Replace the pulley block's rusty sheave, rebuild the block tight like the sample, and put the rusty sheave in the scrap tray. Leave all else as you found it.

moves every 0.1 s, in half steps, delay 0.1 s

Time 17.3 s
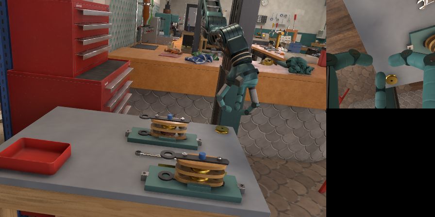C519 R568566449500600500434500575029t500476637i520511636m480511636e551504527

B541503556
B536503549
B531502542
R500500500 B526502534
B521501526
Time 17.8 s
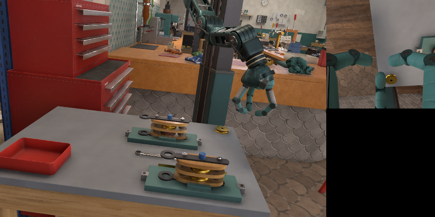C519 R578566449500600500421500562029t500476637i520511636m480511636e547504524

R500500500 B515501519
B508501511
R500500500
hold
hold
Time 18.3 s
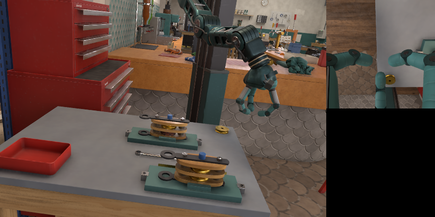C519 R579566449500600500418500557029t500476637i520511636m480511636e545504522

hold
hold
hold
hold
hold
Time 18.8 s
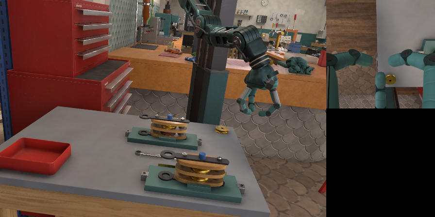C519 R580566450500600500418500557029t500476637i520511636m480511636e545504522

R485500508 B500500500
R465500514
R440500521
R423500527
R411500532
